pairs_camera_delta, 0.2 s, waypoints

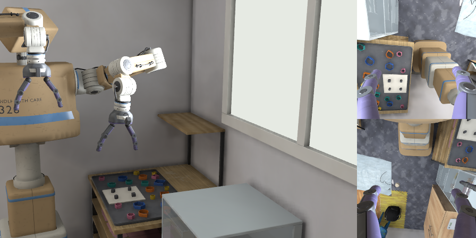R -490 -49 1449, -2 98 21, 90 -8 43, 126, tips 0 -74 146, 0 74 147. L -231 107 1569, -13 97 22, -87 -1 -50, 126, tips 0 75 146, 0 -74 147. Base. Camera 781, 1 -98 -21

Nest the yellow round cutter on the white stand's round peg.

R: position x=+0 y=+0 z=+0 | L: position x=-2 y=+52 z=+19 rotation rx=-0.9 ry=-5.3 rz=+0.5 | base forward=+0 left=+0 turn_left=+0.0
